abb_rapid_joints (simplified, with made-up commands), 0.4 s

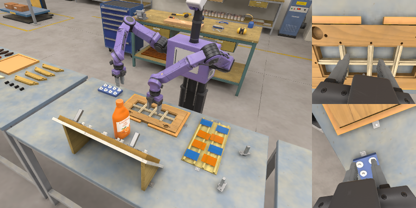R joints 154 61 15 116 -48 -79 -34, 437 -350 107, 0 0 -100, 100 -1 0, 35. L joints 124 -1 44 90 -30 -61 76, 482 -14 64, 2 0 -100, -3 -100 0, 66. Torso joints 800. Base. Camera 1292 537 865, -66 -44 -61, -58 82 4
T_ROB_R: MoveAbsJ [154.3,60.6,15.1,116.3,-48.3,-79.4,-34.3], v10, fine, tool0;
T_ROB_R: g_MoveTo 34.7;
T_ROB_L: MoveAbsJ [123.6,-1.1,44.0,89.5,-30.1,-61.3,75.6], v10, fine, tool0;
T_ROB_L: g_MoveTo 66.3;
Set_torso [799.5];
Set_base [0.0,0.0,0.0];

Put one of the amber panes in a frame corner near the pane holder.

T_ROB_R: MoveAbsJ [154.2,60.6,15.1,116.3,-48.4,-79.3,-34.3], v10, fine, tool0;
T_ROB_L: MoveAbsJ [126.0,14.2,42.8,102.1,-39.5,-61.2,56.0], v200, fine, tool0;
